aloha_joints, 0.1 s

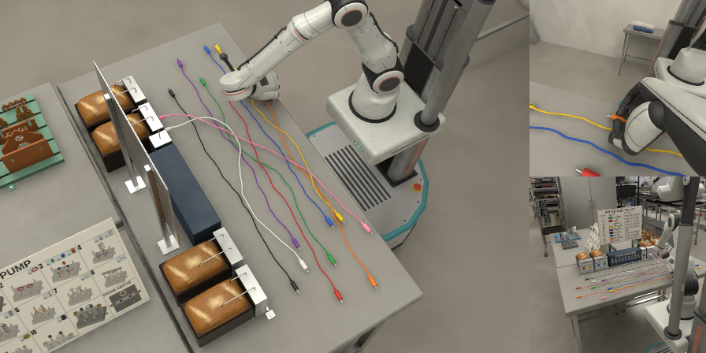R joints 17 24 112 -58 96 161, 389 -269 -5, -3 -43 -90, -100 7 0, 0, tips 25 53 152, 26 81 153, 9 61 98, -14 57 88, -30 57 79. Torso joints 414. Base. Camera 1070 840 1583, -29 -42 -86, -86 51 4
[0.305, 0.418, 1.958, -1.012, 1.673, 2.807, 0.00, 0.025, 0.053, 0.152, 0.026, 0.081, 0.153, 0.009, 0.061, 0.098, -0.014, 0.057, 0.088, -0.030, 0.057, 0.079, 0.414, 0.000, 0.000, 0.000]

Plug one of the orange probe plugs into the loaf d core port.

[0.304, 0.413, 1.956, -1.016, 1.685, 2.798, 0.00, 0.026, 0.064, 0.148, 0.028, 0.071, 0.149, 0.009, 0.061, 0.094, -0.014, 0.058, 0.084, -0.030, 0.058, 0.076, 0.414, 0.000, 0.000, 0.000]
